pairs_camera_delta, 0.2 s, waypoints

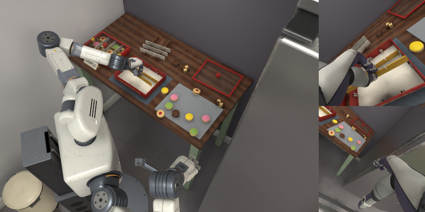R 67 237 925, 2 55 83, 58 -68 44, 96, tips 15 -12 123, 21 106 124, 4 106 125, -13 107 122, -28 104 102. L -117 -178 1498, 6 51 86, -62 69 -36, 0, tips 15 -41 124, 24 -53 126, 6 -54 125, -10 -43 56, -22 -42 51. Base. Camera 1238, -1 -55 -83

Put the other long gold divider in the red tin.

R: position x=+0 y=+0 z=+0 | L: position x=+1 y=+4 z=+7 rotation rx=-0.2 ry=-1.5 rz=-1.4 thumb thumb_x=+2 thumb_y=-12 thumb_z=-4 index index_x=-1 index_y=+7 index_z=-3 middle middle_x=+0 middle_y=+5 middle_z=-2 ring ring_x=+0 ring_y=+0 ring_z=+0 little little_x=+1 little_y=+1 little_z=+1 | base forward=+0 left=+0 turn_left=+0.0
